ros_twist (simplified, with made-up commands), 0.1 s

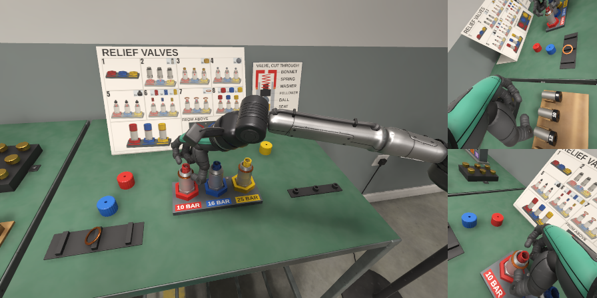R 502 -99 76, -2 26 -96, 94 34 7, 28, tips 16 17 107, 16 77 108, 7 44 73, -10 42 63, -21 39 58. L 521 361 152, 0 0 -100, -51 86 0, 13, tips 17 -27 107, 17 -67 108, 6 -43 74, -10 -41 66, -22 -40 59. Base. Head -22 31. Camera 150 -33 433, 71 -32 -63, -37 -93 6

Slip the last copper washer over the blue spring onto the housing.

right_twist: {linear: {x: -0.006, y: 0.009, z: 0.008}, angular: {x: 0.00, y: 0.00, z: 0.00}}
right_gripper: {position: 0.028}
right_thumb: {thumb_x: 0.000, thumb_y: 0.000, thumb_z: 0.000}
right_index: {index_x: 0.000, index_y: 0.000, index_z: 0.000}
right_middle: {middle_x: 0.000, middle_y: 0.000, middle_z: 0.000}
right_ring: {ring_x: 0.000, ring_y: -0.001, ring_z: 0.015}
right_little: {little_x: 0.000, little_y: 0.000, little_z: 0.000}
left_twist: {linear: {x: 0.000, y: 0.000, z: 0.000}, angular: {x: 0.00, y: 0.00, z: 0.00}}
left_gripper: {position: 0.013}
left_thumb: {thumb_x: 0.000, thumb_y: 0.000, thumb_z: 0.000}
left_index: {index_x: 0.000, index_y: 0.000, index_z: 0.000}
left_middle: {middle_x: 0.000, middle_y: 0.000, middle_z: 0.000}
left_ring: {ring_x: 0.000, ring_y: 0.000, ring_z: 0.000}
left_little: {little_x: 0.000, little_y: 0.000, little_z: 0.000}
cmd_vel: {linear: {x: 0.000, y: 0.000}, angular: {z: 0.00}}
head: {pan: 0.00, tilt: 0.00}
